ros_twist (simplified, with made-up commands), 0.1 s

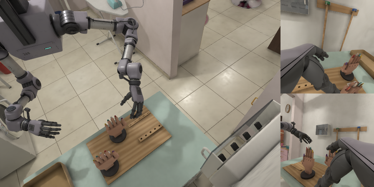R 435 -11 227, -2 79 -61, 67 46 58, 96, tips 15 -12 123, 26 105 124, 5 106 125, -16 106 122, -40 102 103. L 495 396 271, 27 -65 -71, -93 -36 -3, 93, tips 15 7 124, 25 -101 126, 5 -101 125, -16 -101 122, -39 -97 106. Base. Camera 1010 422 1082, -59 7 -80, 26 96 -11

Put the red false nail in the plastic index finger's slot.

finished: true
